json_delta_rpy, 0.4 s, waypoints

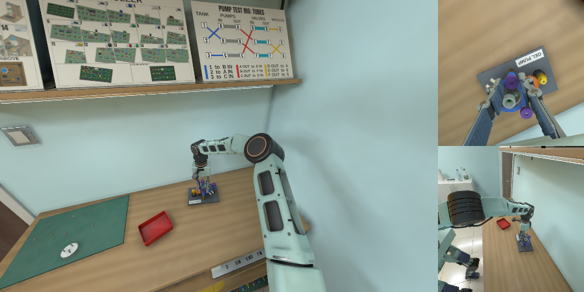R 609 187 884, 0 0 -100, 6 100 0, 31. Base. Camera 10 130 1535, 85 -5 -52, -6 -100 0

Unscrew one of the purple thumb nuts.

{"arm": {"position": {"x": 0.0, "y": 0.3, "z": -0.2}, "rotation": {"roll": 0.0, "pitch": 0.0, "yaw": -45.6}}, "base": {"forward": -0.1, "left": 0.0, "turn_left": 0.0}}
